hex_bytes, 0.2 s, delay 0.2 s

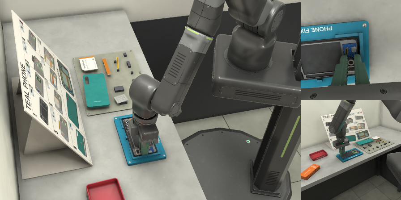R 44 1037 836, 2 100 -5, 28 -5 -96, 11. Camera 1060, 4 71 71, 100 -6 0

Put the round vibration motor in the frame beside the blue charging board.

7FB7FC805800800800C49
